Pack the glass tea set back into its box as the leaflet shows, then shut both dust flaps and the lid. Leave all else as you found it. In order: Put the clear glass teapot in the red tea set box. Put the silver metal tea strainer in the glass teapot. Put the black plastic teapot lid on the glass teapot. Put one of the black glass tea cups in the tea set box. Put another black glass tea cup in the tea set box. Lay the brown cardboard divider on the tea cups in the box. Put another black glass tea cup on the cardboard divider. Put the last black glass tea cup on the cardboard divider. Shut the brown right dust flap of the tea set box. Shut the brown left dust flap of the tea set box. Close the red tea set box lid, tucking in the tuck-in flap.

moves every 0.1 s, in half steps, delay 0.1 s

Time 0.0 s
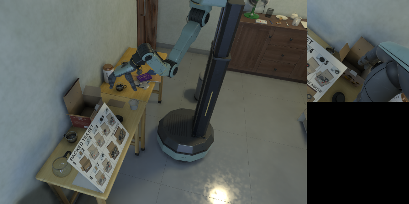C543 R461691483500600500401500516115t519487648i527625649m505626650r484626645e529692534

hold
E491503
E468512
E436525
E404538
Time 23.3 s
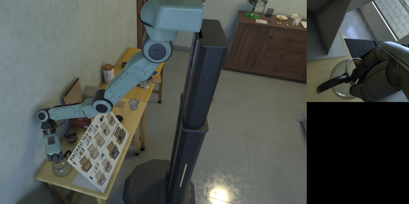C543 R373768415491599496539500408001t520545649i531564650m508566650r486548578e442681441

R500494500t502520493i498489496m499490496r500500497
R501470502r500500497
R501446504500502500500r500500497
R507438517500514500500t503522492i497488495m500489494r500501497
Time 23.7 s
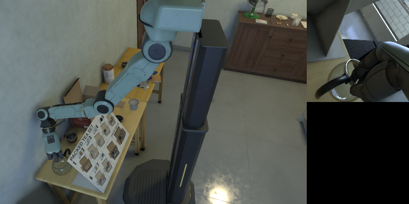C543 R373764416491599496539500408000t519546648i531563650m508567650r486549574e443682441

R513440533500524500500t503524491i496487495m499487493r500501497
R517442543500530500500t503525490m499486493r500501497
R520442550499538498500r500501497
R524444555499542498500i497486494
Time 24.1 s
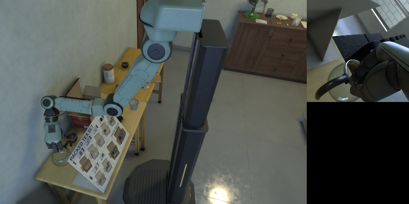C543 R376750423489599498520500402000t519546648i530563651m508566650r486550570e454689444

R526440561497544499500r500501498
R528438564497546499500
R527438569499548498500
R528440571501548497500
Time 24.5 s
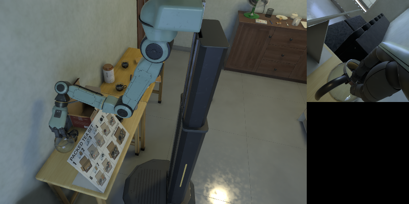C543 R381736437489599500485499401000t519546648i530562650m509566650r486551568e467695448

R526440571499548498500
R524442572500548500500
R523446575500548500500
R524450577499548498500
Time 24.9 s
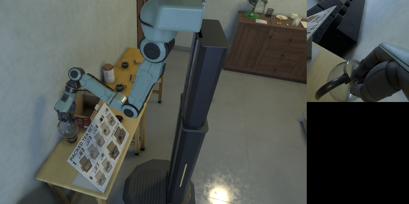C543 R387723454490599504449498414000t519546648i530562650m509566650r486551567e477698450

R527456580501546497500
R530466581501546497500
R531478583500548500500
R529490583500548500500
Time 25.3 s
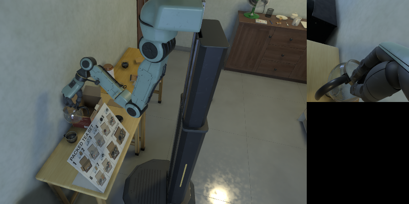C543 R394714472493600506422498438000t519546648i530562650m509566650r486551567e482699452

R525504580502548499500
R523516579502548499500i498488495m498486492r500501500
R515530576502548499500
R507542571502546499500
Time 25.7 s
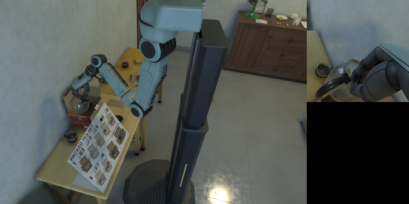C543 R399716490496600507404498471000t519546648i531562650m509566650r486551567e488700452

R499548563502542499500
R495546553503538501500
R494536539503528501500
R494524524503518501500
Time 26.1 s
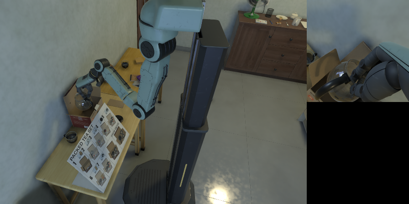C543 R399726502498600508400498501000t519546648i531563650m508566650r486552567e491701451

R496512512
hold
R500500500500500500500
hold
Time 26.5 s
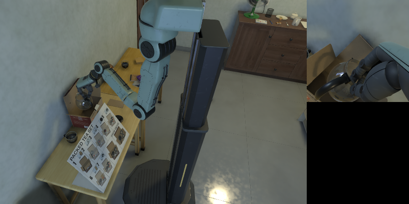C543 R399728505499600509400498507000t519546648i531563650m508566650r486552567e492701450

R497502499501502502500
R496510500497512508500
R490524497492518512500
R483544494493516509500
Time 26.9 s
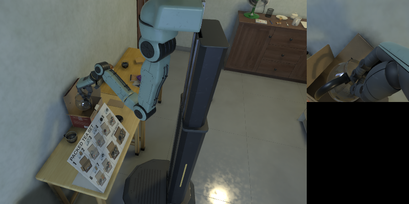C543 R398730505496600507401495513000t519546648i531563650m508566650r486552567e493701449

R476558494496510506500
R476562494500504504500
R481558495
R490552496
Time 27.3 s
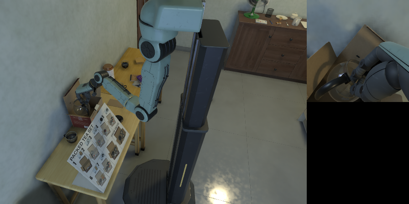C543 R393743503492600504402492520000t519546648i531563650m508566650r486552567e494702447

R497548499
R502546499
R502546499
R500546500
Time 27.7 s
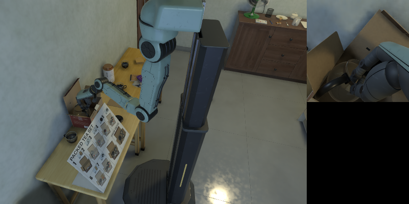C543 R392754503492600505402491519000t519546648i531563650m508566650r486552567e495702447

R500542500
R500532500
R500524500
R500522500
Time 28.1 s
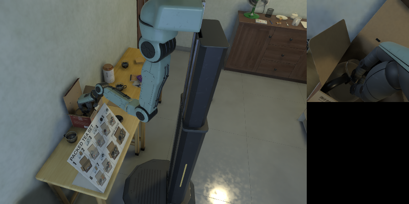C543 R392763503492600505402491519000t519546648i531563650m508566650r486552567e495702447

R500518500
R502510499
hold
hold
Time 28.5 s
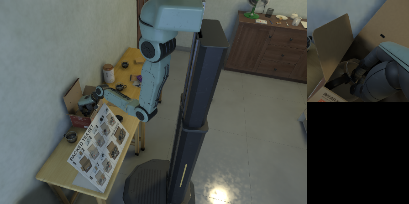C543 R392767503492600505402491519000t519546648i531563650m508566650r486552567e495702447

hold
R500502500t503518494i498492497m499490495
Rt501505498i499498499m500497498
Rt499500500i500501500m500501500
Rt499500500
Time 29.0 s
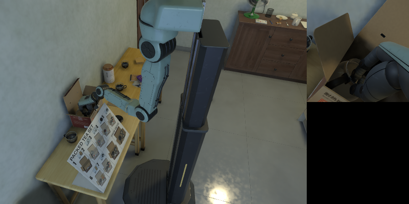C543 R392767503492600505402491519000t520545649i531563651m509566650r486552567e495702447

Rt500499500i500501500m500501500
Ri500501500
Rt501498500i500504500m500503500
Rt500494499i500509499m500507499r500498504
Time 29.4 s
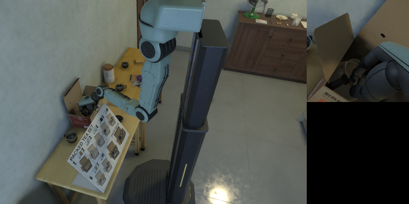C543 R392767503492600505402491519005t519543649i531565651m509568650r486552567e495702447

Rt500492500i500510500m500507500r500497507
Rt500495500i500507500m500504500r500497508
Rt500499500r500499507
Rr500500505
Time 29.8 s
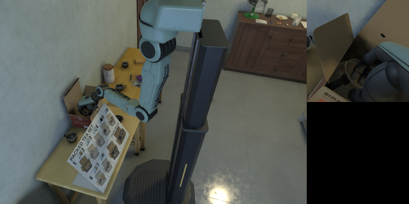C543 R392767503492600505402491519020t519536649i531575650m509575650r486548575e495702447

Rt500501500
hold
Rr500500501
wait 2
R500468500
R500438500
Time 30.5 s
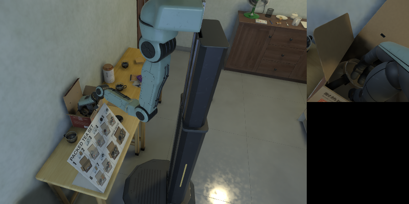C543 R392767503492600505402491519019t519537649i531575650m509575650r486549580e495702447

R500422500
R500416500
R507412501
R515410505
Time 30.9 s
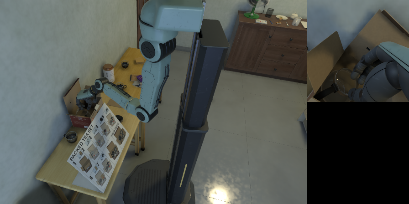C543 R392751503491600505402491519019t519537649i531575650m509575650r486549580e495702447

R526412507
R534418510
R537452513499496498500
R534486515501494497500
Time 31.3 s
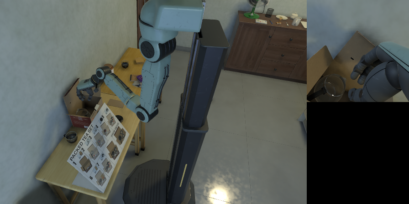C543 R398732505491599505402490520019t519537649i531575650m509575650r486549580e496702447

R520502512
hold
R500500500
hold
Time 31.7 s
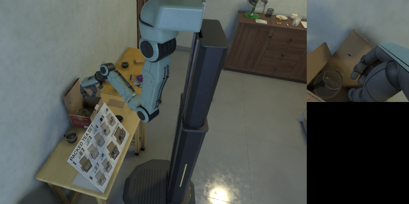C543 R402730507492600505402491517019t519537649i531575650m509575650r486549580e497702447

hold
Rt500495502i499507502m499496497
Rt500480503i498524503m498483483
Rt500463501i493537501m498476461
